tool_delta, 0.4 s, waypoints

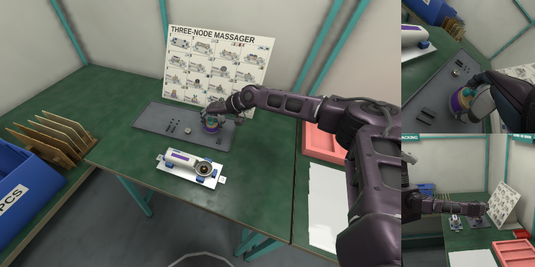R 40 477 458, -14 99 6, -90 -15 42, 48, tips 13 8 104, 20 68 105, 5 69 105, -9 36 47, -18 35 43. Base. Camera 1316, 0 76 65, 100 0 0

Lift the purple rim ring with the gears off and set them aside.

R500499507500500500487t500499500i500501500m500501500r500499500l500500500 B500500500
